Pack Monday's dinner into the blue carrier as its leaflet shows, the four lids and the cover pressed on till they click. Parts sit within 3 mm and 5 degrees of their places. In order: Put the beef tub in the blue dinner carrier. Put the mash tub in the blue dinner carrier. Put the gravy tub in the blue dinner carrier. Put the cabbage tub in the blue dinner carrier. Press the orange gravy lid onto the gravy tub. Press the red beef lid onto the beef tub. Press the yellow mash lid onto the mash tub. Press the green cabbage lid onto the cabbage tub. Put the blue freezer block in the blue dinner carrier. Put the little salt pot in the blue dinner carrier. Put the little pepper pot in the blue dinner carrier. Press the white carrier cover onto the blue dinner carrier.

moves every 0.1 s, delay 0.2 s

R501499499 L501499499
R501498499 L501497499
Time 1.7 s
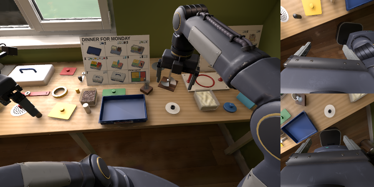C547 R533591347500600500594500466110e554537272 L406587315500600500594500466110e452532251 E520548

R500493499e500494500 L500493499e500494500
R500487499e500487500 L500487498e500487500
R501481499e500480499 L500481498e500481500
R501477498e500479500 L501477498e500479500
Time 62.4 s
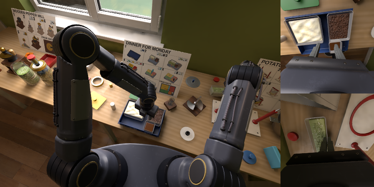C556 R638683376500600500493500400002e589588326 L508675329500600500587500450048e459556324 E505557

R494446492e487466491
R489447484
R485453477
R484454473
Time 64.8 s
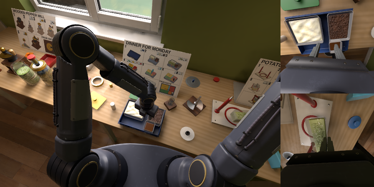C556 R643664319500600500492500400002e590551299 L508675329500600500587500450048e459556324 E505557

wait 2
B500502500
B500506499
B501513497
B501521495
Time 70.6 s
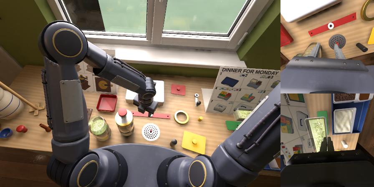C556 R643655314500600501492501400002e588544291 L503665333500600500587500450048e448550319 E505557

R504508451501501500500 L454501531
R504508450501501500500 L451502529
R504508449501500499500 L450503527e468507497
R505508450502500499500 L450505525
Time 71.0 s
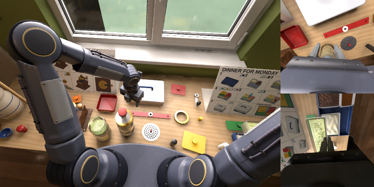C556 R646656295500600502492502400002e592542282 L485663346500600499587499450048e434551317 E505557

R504511453 L448506524
R504515459 L448506521
R502520474 L449507519
R501523485501500500500 L447508518
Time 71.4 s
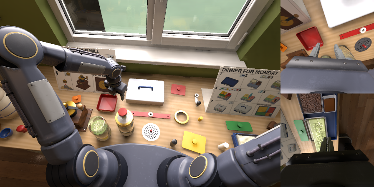C556 R648661275501600504492504400002e598543276 L464666357500600499587499450048e422554315 E505557

R500518495 L447507515
R499512498 L447506513
R499506499 L446507511
L445507509501501500500e476512492
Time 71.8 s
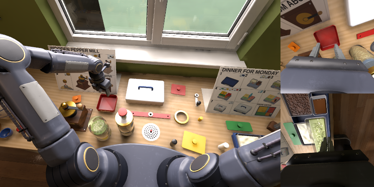C556 R649670269500600505492505400002e604548276 L441669364500600499587499450048e413558313 E505557

L445507506e476513492
L444507505e479513492
L446506503e481513493
L450506501
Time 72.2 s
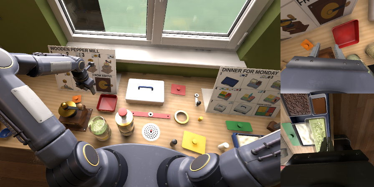C556 R649671269501600505492505400002e605549277 L418672367501600500586500449048e403563309 E505557

L456505500
L463504499
L474502499
L483502498
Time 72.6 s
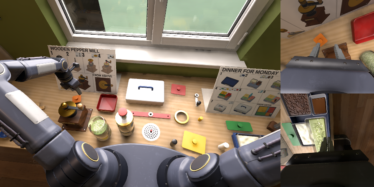C556 R649671269501600505492505400002e605549277 L398675368501600500586500449048e397567306 E505557

L491501498
R500499499
hold
hold
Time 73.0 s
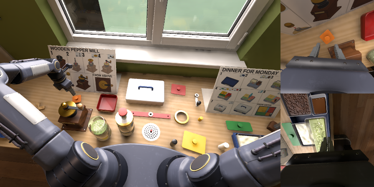C556 R649671269501600505492505400002e605549277 L392676368500600500586500449048e395569306 E505557

hold
hold
R501500500 L501499500
hold
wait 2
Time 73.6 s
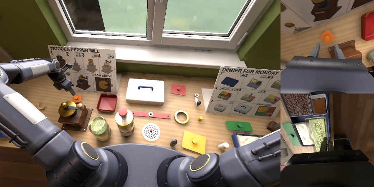C556 R649671270501600505492505400002e605549277 L392675368500600500586500449048e395569306 E505557

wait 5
R499501496
R499504493
R499507494500501500500
R500509497
R501510500
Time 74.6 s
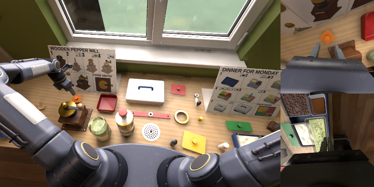C556 R649673268501600505491505401002e606550276 L392675368500600500586500449048e395569306 E505557

R502510501
R502510501
R501511500
R500512499
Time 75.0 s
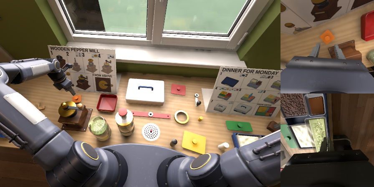C556 R650677268501600505491505401002e609553278 L392675368500600500586500449048e395569306 E505557

R499513499
R499512499
R499511499
R499508499
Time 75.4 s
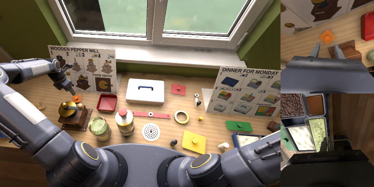C556 R650683268501600505491505401002e613557278 L392675368500600500586500449048e395569306 E505557

R499507499
R500505499
R500503500
hold
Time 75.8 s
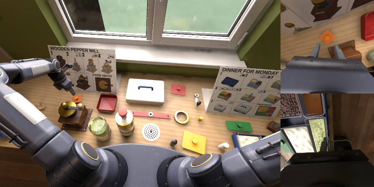C556 R649687268501600505491505401002e615559278 L392675368500600500586500449048e395569306 E505557

hold
R500501499500500500514
hold
hold
hold
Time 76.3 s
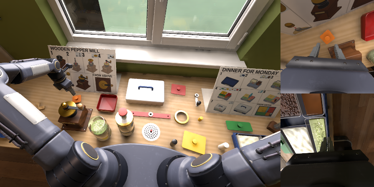C556 R650687268501600504491504401007e615560278 L392675368500600500586500449048e396569306 E505557

hold
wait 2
R499483500 L499509499
R495468502500500500532 L499519499
R482465511 L499521499
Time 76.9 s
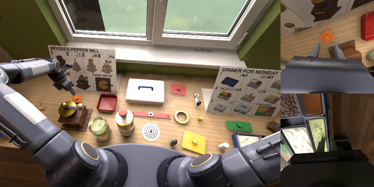C556 R649687268501600504491504401016e614558278 L392676368500600500586500449048e395569306 E505557

R468474521500501500500e467473507 L500514499
R460484529 L500507499500500501500
R458492533499501500500
R458496536
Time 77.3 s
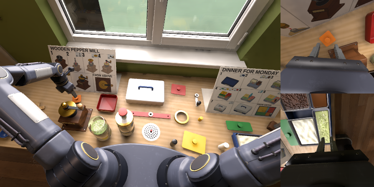C556 R640674275501600505490505401020e601546280 L392683368500600500586500450048e395573309 E505557

R458497538499501501500
R459497540499502501500
R462496542
R465496543500501500500
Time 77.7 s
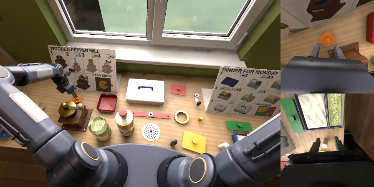C556 R622673291501600503488503401048e588542287 L392683368499600500586501449048e395573309 E505557

R466496545500501500500
R468496547500501501500
R471496549500502501500
R474496549
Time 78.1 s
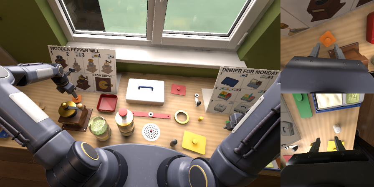C556 R607671310501600502486502401048e573542297 L392683368499600500586501449048e395573309 E505557

R476496550500501500500
R478496552500501500500
R480497553500501501500
R484498552500501501500
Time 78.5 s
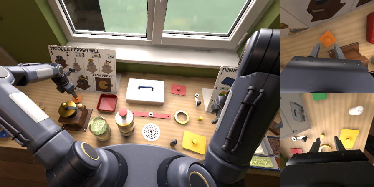C556 R596669331501600501484501401048e559546306 L392683368499600500586500449048e395573309 E505557

R486500550500501501500
R490507542500501500500e485524523
R494513531500501500500
R497515520
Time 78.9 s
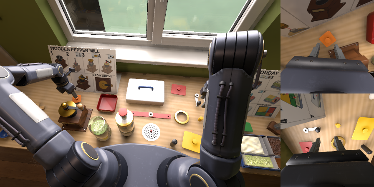C556 R589669353500600500483500402048e551554315 L392684367500600500586500449048e395573308 E505557

R499512510
R500507504
hold
hold
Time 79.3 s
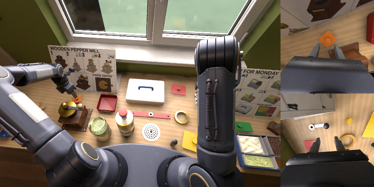C556 R587675360500600500482500402048e550560320 L392684367500600500586500449048e395573308 E505557

hold
hold
hold
R502499498
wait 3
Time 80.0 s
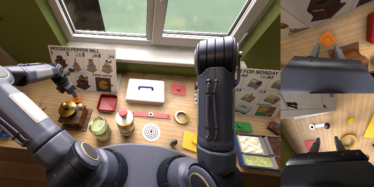C556 R587675361500600500482500402048e550560320 L392684367500600500586500449048e395573308 E505557

L502509500
L503518501500500499500
L503521501
L502519500
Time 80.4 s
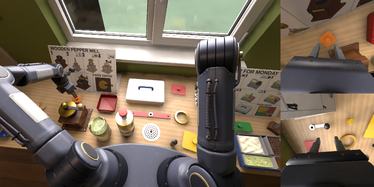C556 R587675361500600500482500402048e550560320 L392686368500600500586500450048e395575310 E505557

L501516499
L501512499
L501506499
hold
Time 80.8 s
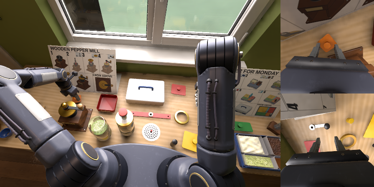C556 R587675361500600500482500402048e550560320 L393694368501600500586499450048e394580313 E505557

hold
L501499499500500500460
L500499499500500500460
L500499499500500500460
hold
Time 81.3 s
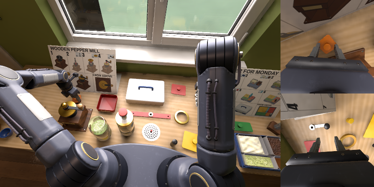C556 R587675361500600500482500402048e550560320 L393695368501600500586499450048e394581313 E505557

L501499499
hold
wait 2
L501499499500500500460
L501499499500500500469
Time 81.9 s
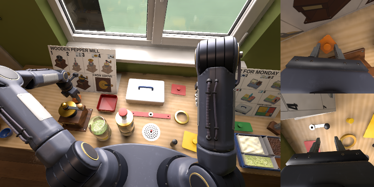C556 R587675361500600500482500402048e550560320 L393695368501600500586499450031e394581313 E505557

hold
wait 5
R500486500 L500485499
R498473503 L501470499e501483490
R489475516 L502455499e503474485
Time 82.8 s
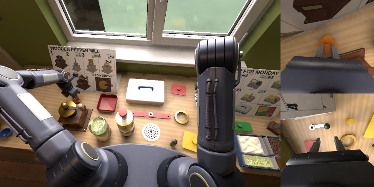C556 R587675361500600500482500402048e550559319 L393695368501600499586499450023e394579312 E505557

R480487530 L506451499e506472485
R475502539 L522460501500502500500
R473513542 L539472501500503500500
R474519541 L551483500500504500500
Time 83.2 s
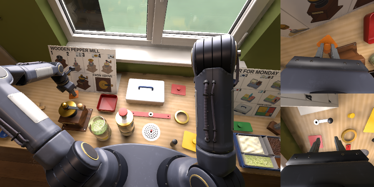C556 R581666370501600500482500402048e544561321 L395677368500600500586500449023e397568307 E505557

R477521536 L553491498500504500500
R483525526 L555494496500504500500
R490527515 L556494494500504500500
R497523505 L556493493500504500500e517494510
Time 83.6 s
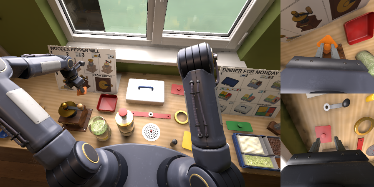C556 R571675386501600500482500402048e541575328 L416671368500600500583500444023e405561309 E505557

R500516501 L554493491500504500500
R500508499 L554494488500504499500
L553494487500505499500
L553493485500505500500
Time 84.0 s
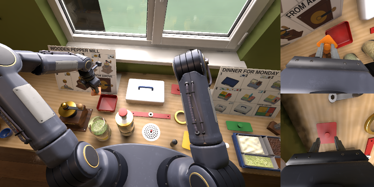C556 R569684389500600500482500402048e541580331 L439669365500600500580500440023e413558313 E505557

L552493483500504500500
L550494480500504500500
L550494478499504500500
L549494477499504500500e522498508
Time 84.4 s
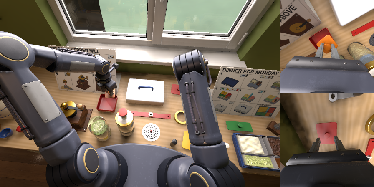C556 R569684389500600500482500402048e541580330 L461666359500600500576500435023e423555316 E505557

L548494475500504499500e522499508
L548495472500505499500
L546494472500505500500
L545494471500504500500
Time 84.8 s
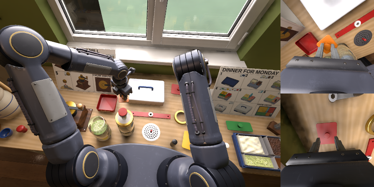C556 R569684389500600500482500402048e541580330 L482664349500600500571500430023e433553319 E505557

L542495470500503500500
L534496474500503500500
L527496478500503499500
L519497483
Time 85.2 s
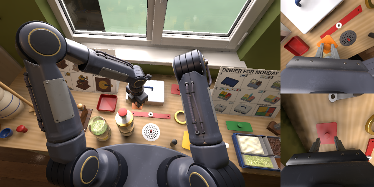C556 R569684389500600500482500402048e541580331 L500662338500600500567500426023e445551320 E505557

L513498488500501500500
hold
L502499498
hold
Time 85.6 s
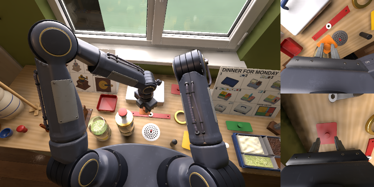C556 R569684389500600500482500402048e541580331 L508661332500600500565500424023e450551320 E505557

hold
hold
hold
R499499500
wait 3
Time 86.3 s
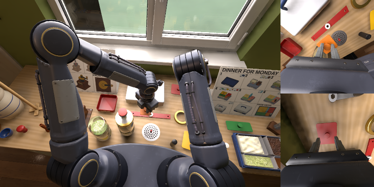C556 R568684389500600500482500402048e540580331 L508661332500600500565500424023e450551320 E505557

R498509499
R497518499500500501500
R498522499
R499519500500500500500
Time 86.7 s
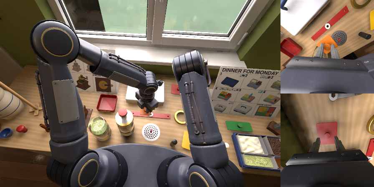C556 R568688389500600500482500402048e541583332 L508661332500600500565500424023e450551320 E505557

R499516499
R500513499e499513504
R500507499e498509502
hold
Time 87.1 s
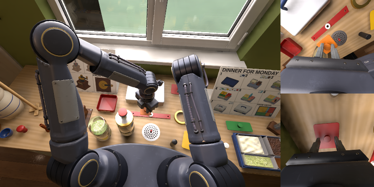C556 R568695389500600500482500402048e541588333 L508661332500600500565500424023e450551320 E505557

hold
R500498499500500500460
R500499499500500500460
R500499499500500500460
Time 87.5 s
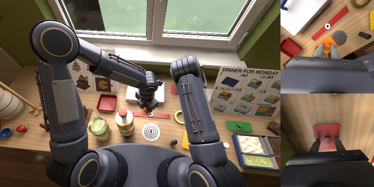C556 R567695389500600500482500402048e541588333 L508661332500600500565500424023e450551320 E505557

hold
R500499499500500500461
hold
hold
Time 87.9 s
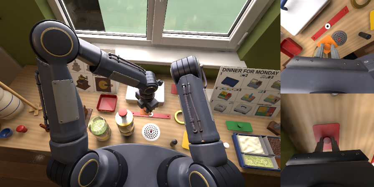C556 R568695389500600500482500402023e541588333 L508661332500600500565500424023e450551320 E505557

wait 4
R499486499
R499472499
R500458499
R501453495500498500500
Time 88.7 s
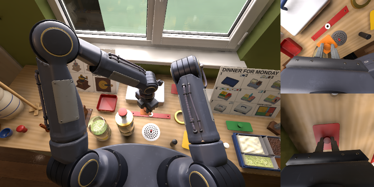C557 R567692389500600500482500402023e540585332 L508661332500600500565500424023e450551320 E505557

R502457485500493500500
R504465474500488500500
R505478467499485500500
R505486465499483500500
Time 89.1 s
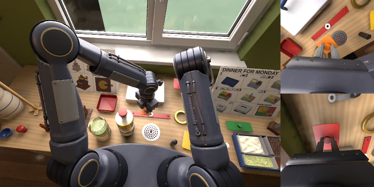C556 R568674385500600500489500401023e540569325 L508661332500600500565500424023e450551320 E505557

R505490465499483500500e503476483
R505491468500485500500e503479485
R504492473500487500500
R503493477500489500500
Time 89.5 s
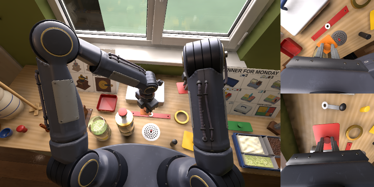C556 R570668371500600500513500401023e542558318 L508661332500600500565500424023e450551320 E505557

R502495483499492500500
R501496489500495500500
R501498494
R500499497500499500500
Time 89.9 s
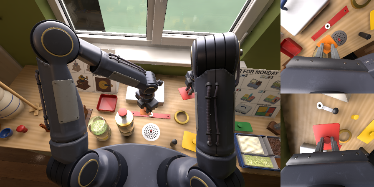C556 R572666363499600500527500404023e544553314 L508661332500600500565500424023e450551320 E505557

hold
hold
B497498500
B489492500
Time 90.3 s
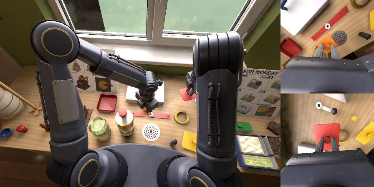C556 R572666362499600500529500404023e544553313 L508661332500600500565500424023e450551320 E505557

B478484500
B467477499
B458471499
B452466499
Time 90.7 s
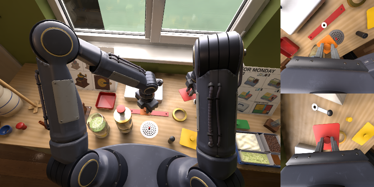C557 R572666361500600499528500404023e544552312 L508661331500600500565500424023e450551319 E505557

B450464499
B451465499
B456468499
B462472499
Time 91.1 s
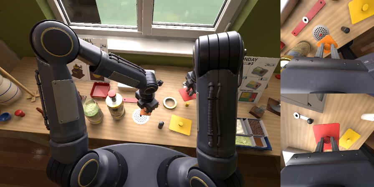C556 R572666362499600500528500404023e544553314 L508661332500600500565500424023e450551320 E505557

B470479499
B482488499
B493495500
B499494500
